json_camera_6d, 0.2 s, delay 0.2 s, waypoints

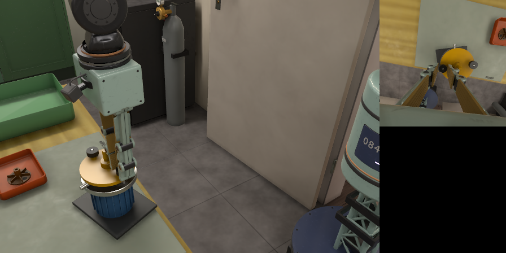R -146 79 749, 1 82 57, -58 -46 67, 32. Camera 671, 0 -82 -57
{"arm": {"position": [-0.146, 0.079, 0.749], "rotation": [-0.815, 0.334, -0.474, -0.580, -0.461, 0.672], "gripper": 0.032}}

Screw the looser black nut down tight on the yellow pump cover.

{"arm": {"position": [-0.146, 0.080, 0.749], "rotation": [-0.325, 0.538, -0.777, -0.946, -0.181, 0.271], "gripper": 0.032}}
